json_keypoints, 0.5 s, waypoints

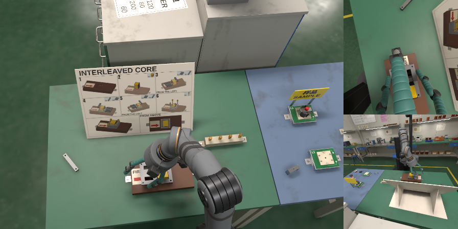R 475 -175 871, 29 29 -91, 93 -29 21, 98. Base. Camera 211 92 2088, 23 -38 -89, -79 -61 5
{"arm": {"points": [439.9, -210.0, 980.4, 419.8, -157.9, 858.9, 530.1, -192.4, 883.2]}, "base": [0.0, 0.0, 0.000]}

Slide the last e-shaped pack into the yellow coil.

{"arm": {"points": [432.9, -216.9, 981.3, 418.2, -166.7, 861.0, 517.5, -197.6, 882.8]}}
